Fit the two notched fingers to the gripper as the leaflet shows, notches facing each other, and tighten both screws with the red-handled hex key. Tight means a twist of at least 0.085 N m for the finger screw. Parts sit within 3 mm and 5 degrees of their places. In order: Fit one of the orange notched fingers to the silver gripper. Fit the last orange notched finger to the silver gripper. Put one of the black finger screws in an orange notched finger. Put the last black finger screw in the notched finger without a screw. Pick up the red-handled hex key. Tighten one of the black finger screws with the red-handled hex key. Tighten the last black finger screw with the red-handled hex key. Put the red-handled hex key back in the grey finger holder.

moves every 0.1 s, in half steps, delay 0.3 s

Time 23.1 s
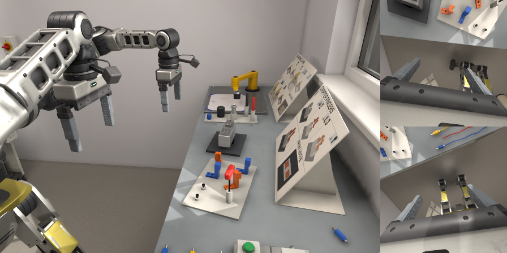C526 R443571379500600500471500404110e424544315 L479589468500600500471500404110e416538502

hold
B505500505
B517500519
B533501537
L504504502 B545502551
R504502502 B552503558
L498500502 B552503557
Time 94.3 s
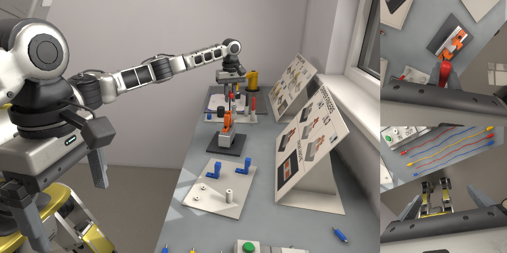C526 R455571321500600500469500405110e415536264 L536604512500600500403500477017e469563489

L500500500500392502500
L500500500500392500500
L500500500500390500500
Re500500502 L500500500500390500500e498496502
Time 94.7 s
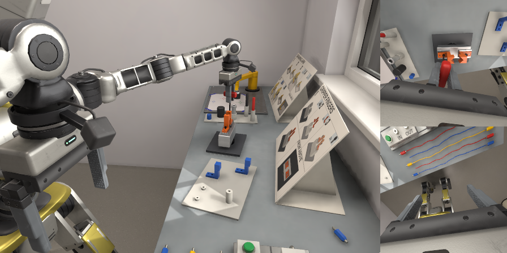C526 R455571321500600500469500405110e415536264 L536604512500600500443500418017e469563489

L500500498500390500500
L500498500500390500500
L500500500500390500500
L500500500500390500500
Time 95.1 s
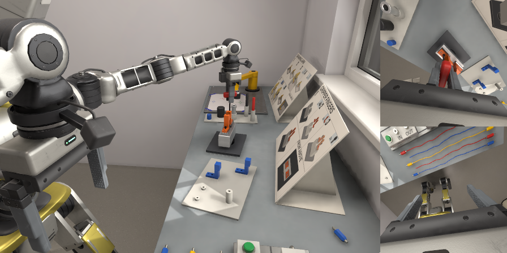C526 R455571321500600500469500405110e415536264 L536604512500600500522500402017e469563489

L500500500500390500500
L500500500500390500500
L500500500500390500500
L500500500500390500500e498498504
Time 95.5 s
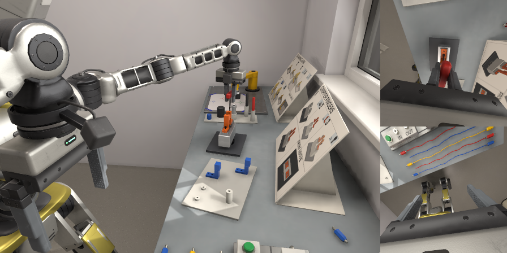C526 R455571321500600500469500405110e415536264 L536604512500600500587500451017e469563489

L500500500500390500500
L500498502500390500500
L500500500500390500500
L500502500500396500500
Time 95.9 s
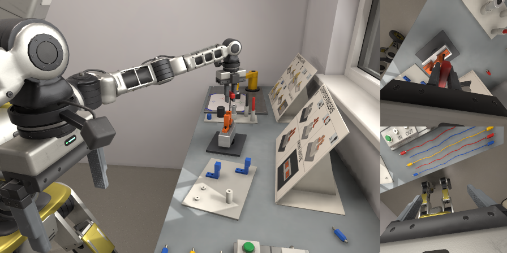C526 R455571321500600500469500405110e415536264 L536604512500600500591500541017e469564489

L498506500502420500500
L500510500500456500500
L500508500500520500500
L500504500500576500500e498494504
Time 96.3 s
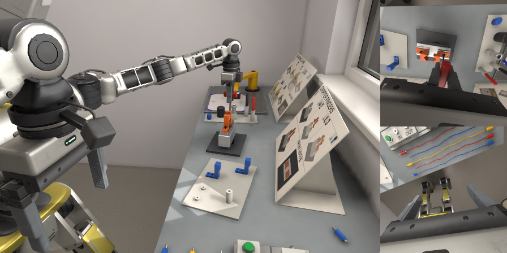C526 R455571321500600500469500405110e415536264 L536604512500600500541500591017e469564489

L500502500500602500500
L500502500500606500500
L500502500500604500500
L500502500500604500500
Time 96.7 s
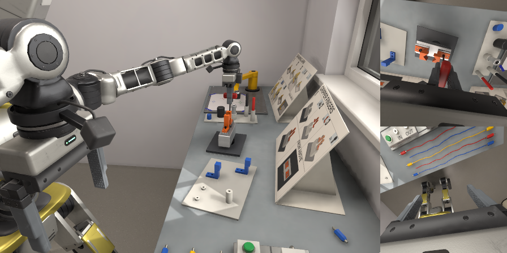C526 R455571321500600500469500405110e415536264 L536606512500600500540500592017e469564489

L500502500500604500500
L500502500500606500500
L500502500500606500500
L500502500502604500500
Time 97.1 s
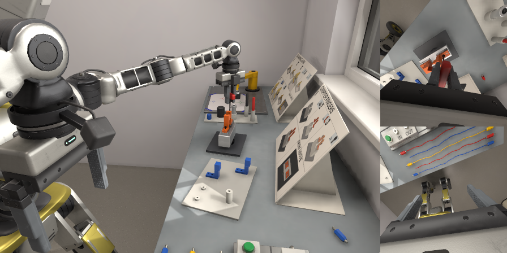C526 R455571321500600500469500405110e415536264 L536606512501600500594500535017e469564489

L500502500502604502500
L500502500500606502500e502494500
L500502500500606500500
L500502500500604500500
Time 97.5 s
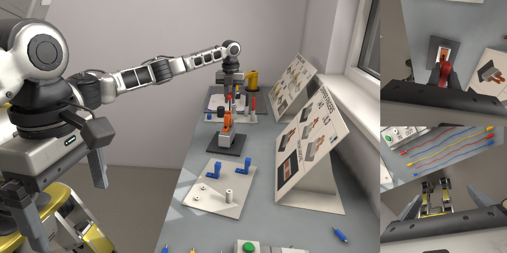C526 R455571321500600500469500405110e415536264 L536606512501600500591499458017e468564490

L500502500500604500500
L500502502500604502500
L500502500500606500500
L500502500500606500500
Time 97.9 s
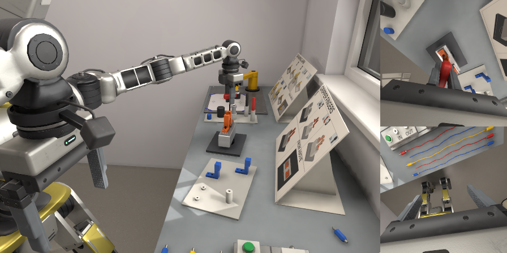C526 R455571321500600500469500405110e415536264 L536606512501600500542500409017e468564490

L500502500500604500500
L500502500500604500500
Re500500502 L500502500500606500500e498492500
L500502500500604500500
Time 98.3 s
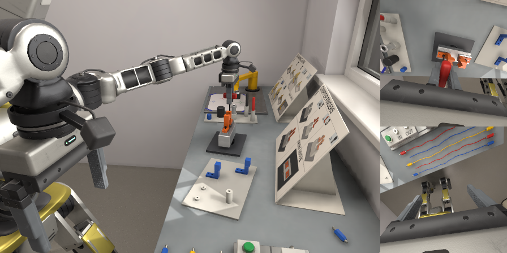C526 R455571321500600500469500405110e415536264 L536606512500600500455500411017e468564489

L500502500500604500500
L500502500500598500500
L500502500500562500500
hold
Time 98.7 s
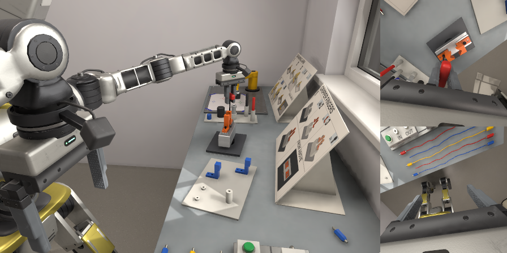C526 R455571321500600500469500405110e415536264 L536606512500600500405500469017e468563490

hold
hold
L500502500500532500500
L500502500500564500500
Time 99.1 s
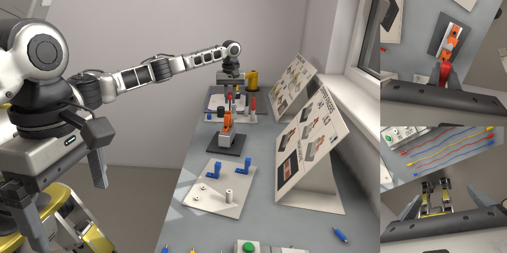C526 R455571321500600500469500405110e415536264 L536606512500600500401500516017e468563490

L500502500500576500500
L500502500500572500500
L500502500500546500500
L500502500500518500500
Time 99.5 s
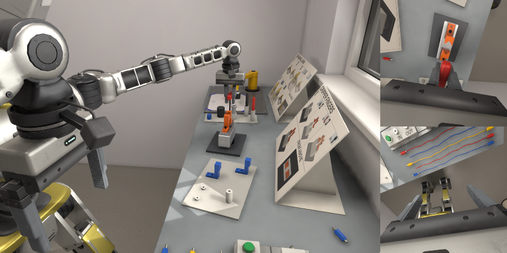C526 R455571321500600500469500405110e415536264 L536606512500600500408500538017e468563490

hold
hold
L500500500500492500500
L500498500500482500500
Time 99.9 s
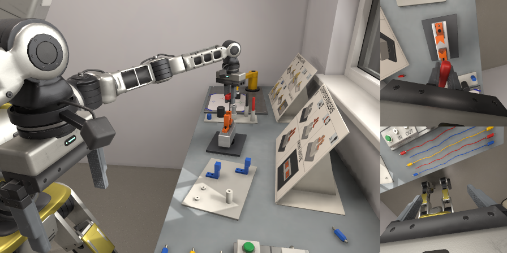C526 R455571321500600500469500405110e415536264 L536606512500600500426500567017e468563490

L500488500500484500500
L500474502500492500500
L502454506500482500500
L502438506500468500500
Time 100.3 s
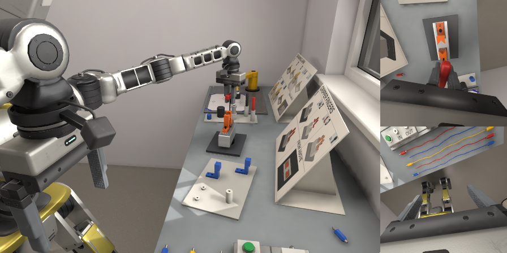C526 R455571321500600500469500405110e415536264 L536606512500600500422500562017e468563490

L500422496500462500500
L493416480500462500500
L484438455500464500500e483486515
L477466437500466502500e468504530
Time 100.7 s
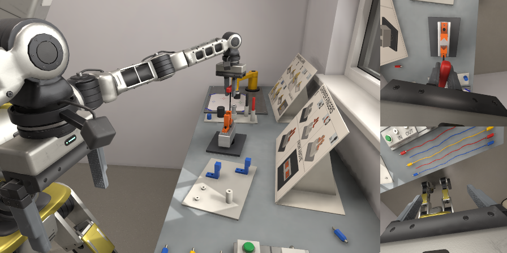C526 R455571321500600500469500405110e415536264 L536597513500600500413500549017e471559487

L472502429498466502500
L474534425498464500500
L477560443498462500500
L488572471498462502500
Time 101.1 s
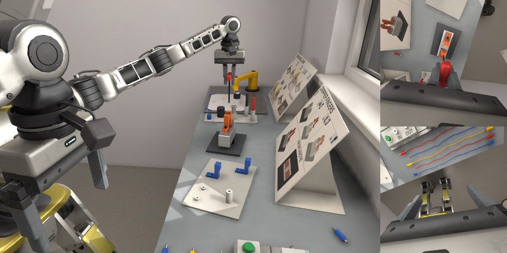C526 R455571321500600500469500405110e415536264 L533583504500600501403500524017e468556489

L498566492498462502500
L502550504498462500500
L500530506500472498500
L500514502500488500500
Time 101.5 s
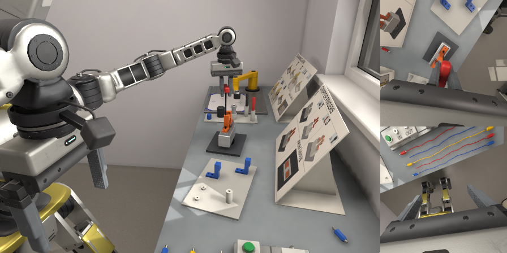C526 R455571321500600500469500405110e415536264 L529594493500600501400500495017e461562495

hold
L500500500500500500500
hold
hold
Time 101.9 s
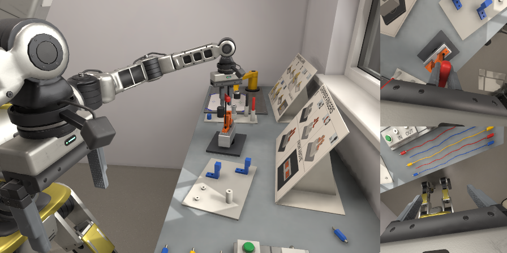C526 R455571321500600500469500405110e415536264 L529601493500600500403500475017e459563496

L500500500500498500500
L500502500500484500500
L500504500500466500500
L500502500500434500500
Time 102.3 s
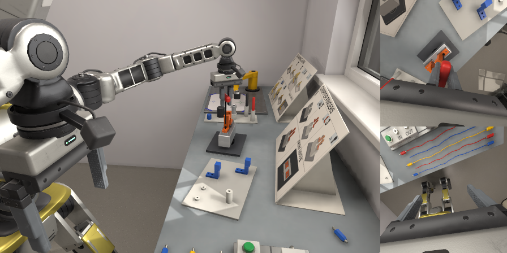C526 R455571321500600500469500405110e415536264 L529601493500600500403500475017e459563496

L500502500500406500500
L500502500500394500500
L500500500500392500500
L500500500500392500500
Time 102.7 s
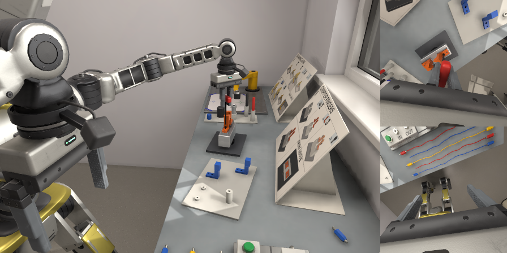C526 R455571321500600500469500405110e415536264 L529602493500600500414500449017e459563496

L500502500500392500500e498496504
L500502500500392500500
L500500500500392500500
L500502500500392500500
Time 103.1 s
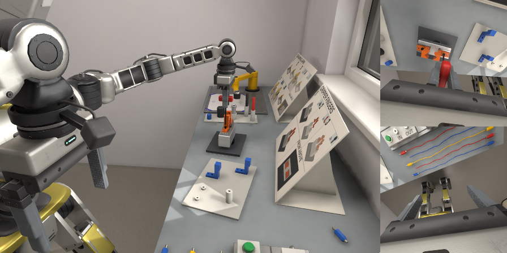C526 R455571321500600500469500405110e415536264 L529602493500600500478500402017e459564496

L500502500500392500500
L500502500500392500500
L500500500500392498500
L500500500500390498500
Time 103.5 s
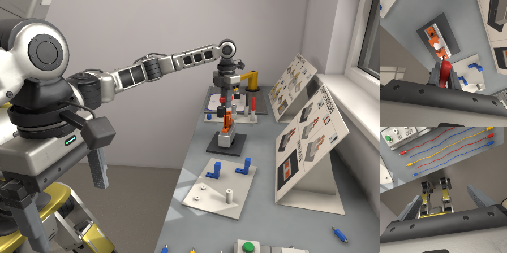C526 R455571321500600500469500405110e415536264 L529602493500600500556500417017e459564496

L500502500500390500500
Re500500502 L500502500500392500500e500494500
L500502500500392500500
L500500500500392500500
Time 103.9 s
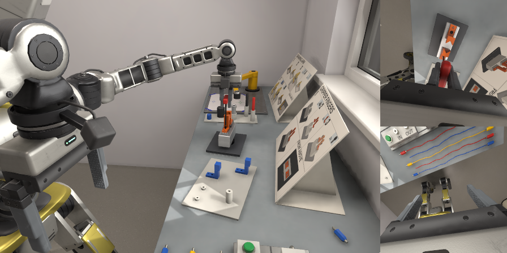C526 R455571321500600500469500405110e415536264 L529603493500600500599500486017e459564497

L500502500500396500500
L500506500500422500500
L498508500500458500500
L500506500500522500500
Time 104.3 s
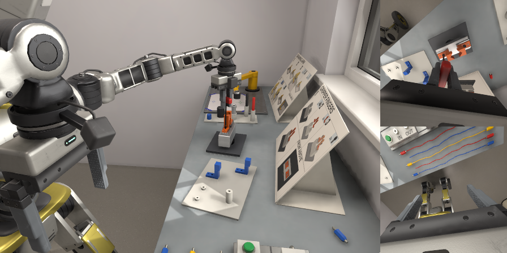C526 R455571321500600500469500405110e415536264 L529603493500600500578500563017e459564496

L500504500500578500500
L500502500500602500500
L500502500500608500500
L500500500500608500500
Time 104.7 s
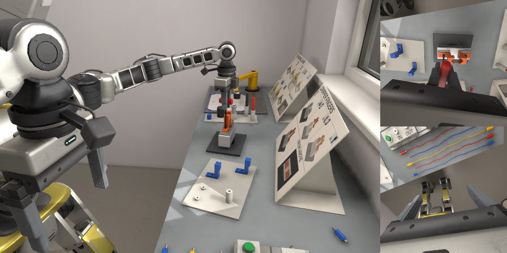C526 R455571321500600500469500405110e415536264 L529604493500600500558500581017e459564497

L500500500500606500500
L500502500500606500500
Re500502500 L500502500500606500500e498494500
L500504500500608500500
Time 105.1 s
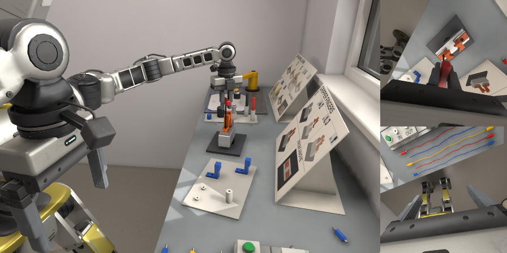C526 R455571321500600500469500405110e415536264 L529605493500600500599500515017e458564497

L500504500500608500500
L500504500500606500500
L500502500500606502500
L500502500500608502500
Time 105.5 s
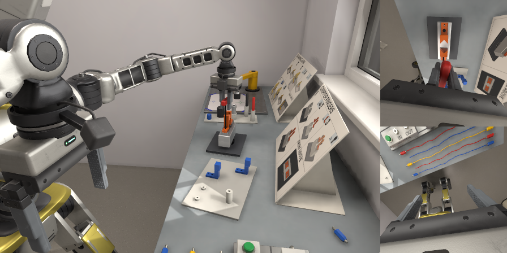C526 R455571321500600500469500405110e415536264 L529605493500600500579500439017e458564497

L500502500500608500500
L500502500500608500500
L500502500500608500500
L500502500500606500500
